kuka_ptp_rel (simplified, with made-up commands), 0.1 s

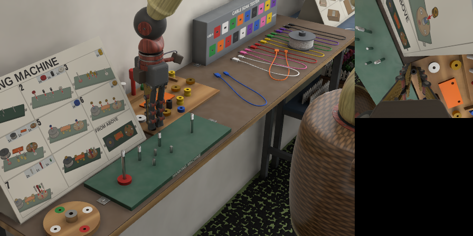R joints -16 25 27 96 0 32 -53, 566 159 38, 0 0 -100, 94 -35 0, 15. Torso joints 254. Base. Camera -178 1136 761, 48 -71 -51, -83 -56 0

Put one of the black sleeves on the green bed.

PTP_REL {A1 -0.02, A2 -0.17, A3 -0.09, A4 0.05, A5 0.00, A6 0.21, A7 0.01}
GRIP(0.0)
